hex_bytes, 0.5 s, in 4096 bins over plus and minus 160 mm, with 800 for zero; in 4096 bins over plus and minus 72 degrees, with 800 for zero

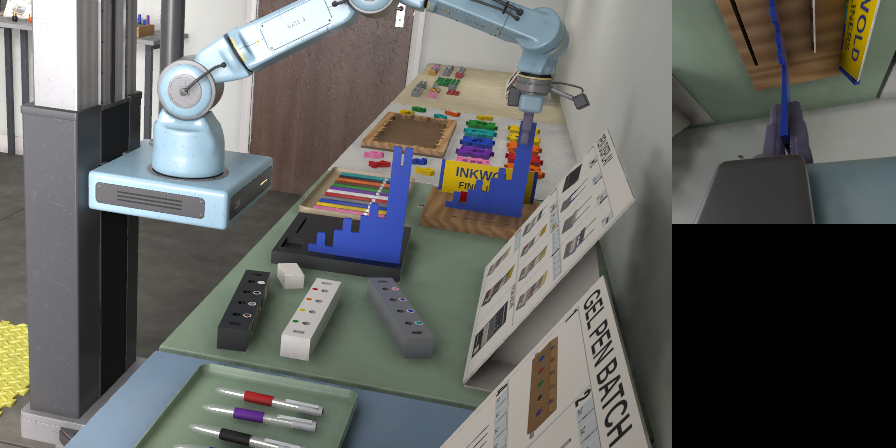R 392 312 1565, 0 100 0, 20 0 98, 5. Base. Camera 494, 3 31 95, 100 -9 0

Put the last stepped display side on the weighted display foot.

8018006ED800800800FFE800800800
